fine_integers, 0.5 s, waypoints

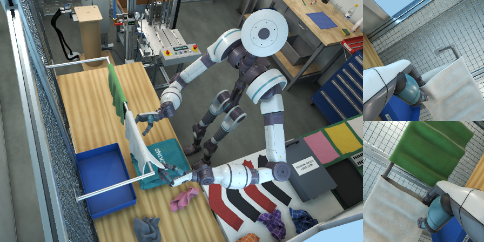R 768 47 380, 68 73 4, 73 -67 -8, 29, tips 21 33 153, 30 82 155, 6 82 154. L 762 293 382, 45 -89 4, -89 -45 8, 0, tips 21 -44 154, 29 -65 155, 5 -62 154. Base. Camera 1164 687 1669, -42 -39 -82, -84 51 19
76782,4689,37968,-17028,-6644,-17060,2881,2133,3319,15297,3015,8230,15453,575,8249,15435,76229,29305,38232,15238,-8581,15155,0,2125,-4447,15393,2942,-6465,15548,482,-6173,15396,0,0,0

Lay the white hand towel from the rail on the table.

76783,4692,37771,-17052,-6645,-17042,2897,2134,3332,15298,3018,8221,15455,570,8198,15408,76253,29324,38209,15238,-8581,15152,0,2576,-8086,13836,2845,-3853,14349,651,-5180,14846,1,5,0
